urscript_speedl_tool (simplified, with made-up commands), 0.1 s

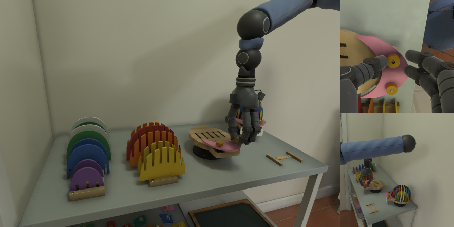R 252 294 651, 2 100 -7, 31 -7 -95, 29, tips 0 -28 178, 15 23 178, -15 23 178. Camera 1216, 2 32 95, 100 -5 0

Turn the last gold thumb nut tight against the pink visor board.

speedl(in_tool([0.052, 0.061, 0.003, 0.00, 0.00, 0.00]), a=5)
rq_move(230)
set_thumb([0.000, 0.000, 0.000])
set_index([0.000, 0.000, 0.000])
set_middle([0.000, 0.000, 0.000])
